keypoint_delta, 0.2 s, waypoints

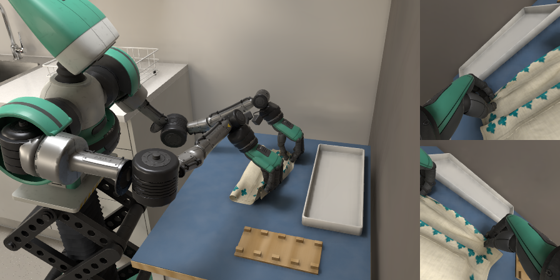R 132 656 902, 0 100 0, 93 0 -36, 0, tips 15 41 126, 22 52 126, 4 50 127, -13 47 121, -28 49 109. L 226 690 1092, 0 100 0, -91 0 41, 5, tips 15 -37 124, 21 -58 125, 4 -55 125, -13 -55 122, -28 -55 110. Base. Camera 705, -3 49 87, 100 6 0

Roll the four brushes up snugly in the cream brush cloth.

R501500500t501516495i498491497m501495497r500500500l500501500 L499504501504501498496501501t500495500i500504500m500505500r500506500l500505500
